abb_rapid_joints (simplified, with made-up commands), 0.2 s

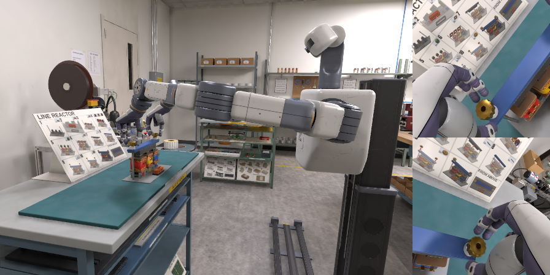R joints 86 14 -66 59 43 -88 55, 747 -120 1030, -1 -1 -100, 95 -31 -1, 39, tips 15 20 124, 24 73 125, 6 74 125, -10 40 61, -21 39 55. L joints 99 20 -93 57 88 -59 16, 749 93 1030, -1 0 -100, -92 39 1, 39, tips 16 -20 124, 24 -74 125, 6 -73 125, -10 -41 60, -22 -40 55. Torso joints 648. Base. Camera 276 977 1223, 20 -96 -18, -98 -21 2
T_ROB_R: MoveAbsJ [86.0,14.0,-65.6,59.1,42.6,-88.3,55.2], v10, fine, tool0;
T_ROB_R: g_MoveTo 38.6;
T_ROB_R: Set_thumb [14.6,19.5,123.9];
T_ROB_R: Set_index [24.1,72.7,125.3];
T_ROB_R: Set_middle [5.8,73.6,125.0];
T_ROB_R: Set_ring [-10.0,39.8,61.4];
T_ROB_R: Set_little [-21.4,39.2,55.5];
T_ROB_L: MoveAbsJ [99.0,19.9,-93.5,56.5,87.8,-58.8,16.3], v10, fine, tool0;
T_ROB_L: g_MoveTo 38.9;
T_ROB_L: Set_thumb [15.6,-19.6,123.8];
T_ROB_L: Set_index [23.8,-74.0,125.3];
T_ROB_L: Set_middle [5.7,-73.0,124.7];
T_ROB_L: Set_ring [-9.6,-40.6,60.1];
T_ROB_L: Set_little [-21.8,-40.2,54.7];
Set_torso [648.1];
Set_base [0.0,0.0,0.0];

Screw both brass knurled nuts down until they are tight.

T_ROB_R: MoveAbsJ [83.9,19.4,-62.3,62.2,53.7,-77.5,29.3], v150, fine, tool0;
T_ROB_R: g_MoveTo 38.2;
T_ROB_R: Set_thumb [15.1,19.2,123.9];
T_ROB_R: Set_index [24.1,72.6,125.2];
T_ROB_R: Set_middle [5.8,73.7,125.0];
T_ROB_R: Set_ring [-10.0,39.8,63.4];
T_ROB_R: Set_little [-21.4,39.2,57.5];
T_ROB_L: MoveAbsJ [103.1,16.2,-101.2,59.4,76.8,-65.0,51.5], v200, fine, tool0;
T_ROB_L: g_MoveTo 38.3;
T_ROB_L: Set_thumb [14.7,-20.1,123.8];
T_ROB_L: Set_index [23.8,-73.2,125.3];
T_ROB_L: Set_middle [5.6,-73.5,124.7];
T_ROB_L: Set_ring [-9.6,-40.4,64.1];
T_ROB_L: Set_little [-21.8,-40.2,57.8];
Set_base [-0.1,0.0,0.0];
